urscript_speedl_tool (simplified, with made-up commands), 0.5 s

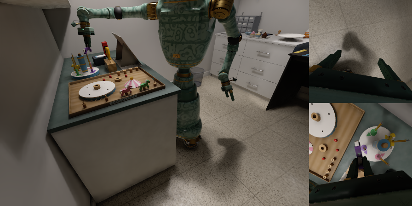R -515 201 1132, -6 98 -20, -94 1 34, 16. L 622 691 1060, 33 89 -32, -10 -31 -95, 110. Base. Camera 1233, -4 55 83, 100 6 0

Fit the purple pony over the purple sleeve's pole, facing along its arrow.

right: speedl(in_tool([0.003, 0.035, 0.016, 0.02, -0.01, -0.01]), a=5)
right: rq_move(232)
left: speedl(in_tool([0.000, 0.000, 0.000, 0.00, 0.00, 0.00]), a=5)
left: rq_move(0)
set_base([0.000, 0.000, 0.002])
